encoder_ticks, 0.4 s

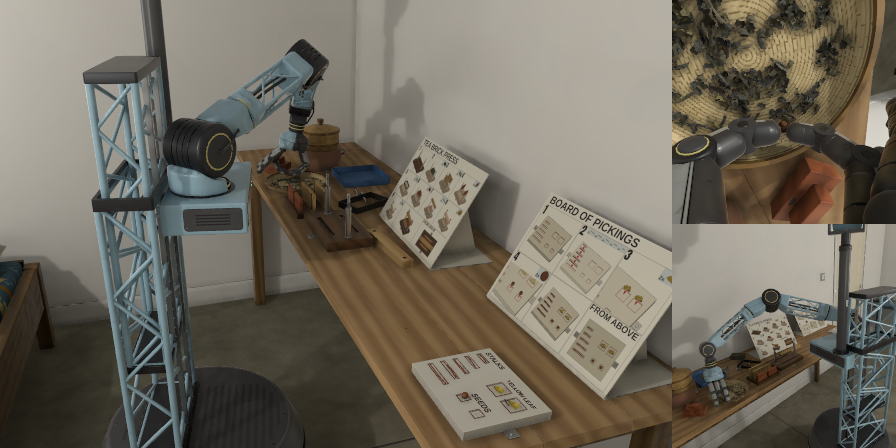R joints -51 69 40 65 -31 60 -91, 289 806 806, -20 1 -98, -98 4 20, 4, tips 0 -15 158, 30 111 167, 0 12 161, -30 115 166. Torso joints 491. Base. Camera 249 -1472 1520, 9 92 -38, 100 -10 1
1471,2833,2509,2792,1696,2728,1015,4,0,-15,158,30,111,167,0,12,161,-30,115,166,491,0,0,2048

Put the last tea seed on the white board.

1483,2807,2515,2815,1702,2734,1017,0,0,-13,157,30,111,168,0,9,159,-30,117,164,491,0,0,2048
